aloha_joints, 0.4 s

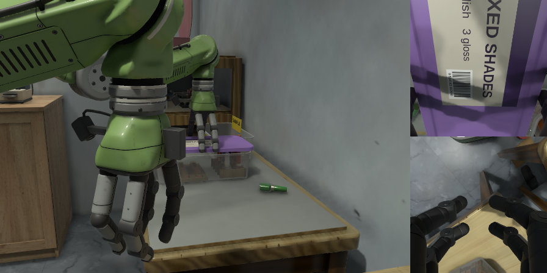R joints -24 -41 87 61 128 137 72, 389 -58 134, -1 0 -100, 17 99 0, 24, tips 18 -20 147, 18 20 147, -18 20 146, -18 -20 146. L joints 51 -19 65 62 54 -140 -61, 328 498 104, 0 -2 -100, -44 90 -2, 126, tips 18 81 141, 18 -82 141, -18 -82 141, -18 81 141. Torso joints 693. Base. Camera 533 -370 337, -21 95 -23, 97 22 1
[0.890, -0.332, 1.136, 1.079, 0.949, -2.437, -1.066, 1.00, 0.018, 0.081, 0.141, 0.018, -0.082, 0.141, -0.018, -0.082, 0.141, -0.018, 0.081, 0.141, -0.421, -0.714, 1.526, 1.058, 2.240, 2.392, 1.257, 0.19, 0.018, -0.020, 0.147, 0.018, 0.020, 0.147, -0.018, 0.020, 0.146, -0.018, -0.020, 0.146, 0.693, 0.000, 0.000, 0.000]

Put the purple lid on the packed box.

[0.892, -0.333, 1.124, 1.080, 0.946, -2.423, -1.077, 1.00, 0.018, 0.070, 0.146, 0.018, -0.067, 0.147, -0.018, -0.066, 0.147, -0.018, 0.066, 0.147, -0.421, -0.716, 1.527, 1.060, 2.240, 2.392, 1.257, 0.19, 0.018, -0.020, 0.147, 0.018, 0.020, 0.147, -0.018, 0.020, 0.146, -0.018, -0.020, 0.146, 0.693, 0.000, 0.000, 0.000]
